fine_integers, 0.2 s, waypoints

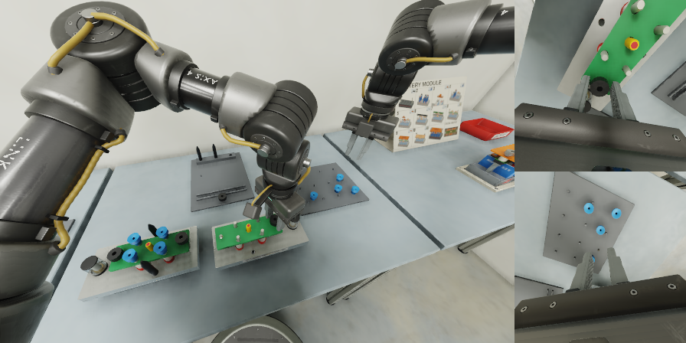R 550 -280 1044, 0 0 -100, -63 -78 0, 24. L 371 -39 962, 0 0 -100, 79 61 0, 34. Base. Head 1 43. Camera 133 1 1352, 73 1 -68, 2 -100 0
55003,-28038,104352,29627,-10437,33,2351,37140,-3896,96181,13906,28158,35,3357,0,0,0,202,7507

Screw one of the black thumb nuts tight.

55031,-27990,104342,29649,-10449,-58,2351,37152,-3926,96223,13767,28236,41,3357,40,-1,-9,173,7503
